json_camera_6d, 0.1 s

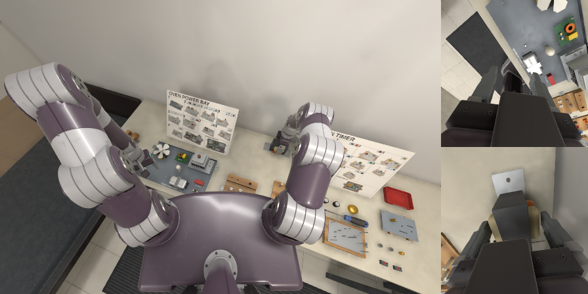R 354 -10 975, 0 48 88, 35 -82 45, 94. L -329 102 744, -1 48 88, 88 -41 23, 62. Base. Camera 907, 0 -48 -87
{"right": {"position": [0.354, -0.010, 0.975], "rotation": [-0.937, -0.308, 0.166, 0.350, -0.819, 0.454], "gripper": 0.094}, "left": {"position": [-0.329, 0.102, 0.744], "rotation": [-0.469, -0.775, 0.423, 0.883, -0.409, 0.231], "gripper": 0.062}, "base": [0.000, 0.000, 0.000]}

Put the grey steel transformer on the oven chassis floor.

{"right": {"position": [0.355, -0.010, 0.976], "rotation": [-0.937, -0.309, 0.166, 0.350, -0.822, 0.450], "gripper": 0.094}, "left": {"position": [-0.329, 0.102, 0.744], "rotation": [-0.469, -0.776, 0.422, 0.883, -0.409, 0.231], "gripper": 0.062}, "base": [0.000, 0.000, 0.000]}
